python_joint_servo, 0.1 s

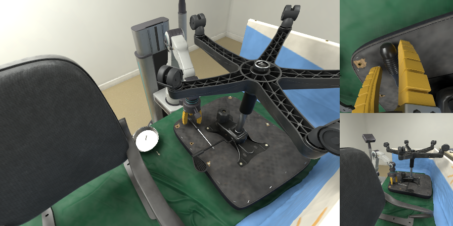R joints 19 10 111 59 165, 381 -111 835, 0 0 -100, 8 100 0, 63. Torso joints 262. Camera 837 -494 1549, -59 33 -74, 56 82 -9
arm.servo_j([0.333, 0.180, 1.930, 1.027, 2.887])
arm.gripper.move(0.063)
torso.move(0.262)

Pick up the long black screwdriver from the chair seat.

arm.servo_j([0.331, 0.183, 1.941, 1.012, 2.890])
arm.gripper.move(0.062)
